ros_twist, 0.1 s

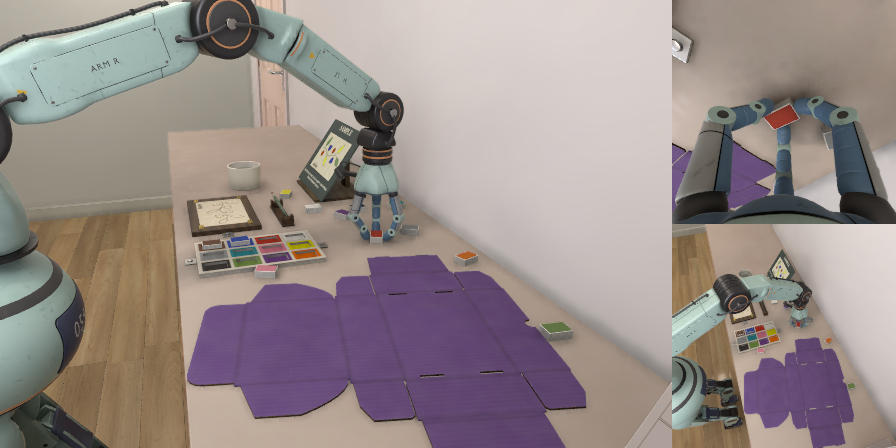R 620 170 17, 0 0 -100, 99 14 0, 31, tips 0 -22 147, 20 11 147, -22 13 147. Base. Camera 242 -783 418, 27 90 -35, 96 -29 0

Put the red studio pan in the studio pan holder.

twist: {linear: {x: 0.000, y: 0.000, z: 0.000}, angular: {x: 0.00, y: 0.00, z: 0.00}}
gripper: {position: 0.025}
thumb: {thumb_x: 0.000, thumb_y: 0.000, thumb_z: 0.000}
index: {index_x: -0.008, index_y: -0.010, index_z: -0.011}
middle: {middle_x: -0.009, middle_y: 0.014, middle_z: -0.010}
cmd_vel: {linear: {x: 0.000, y: 0.000}, angular: {z: 0.00}}
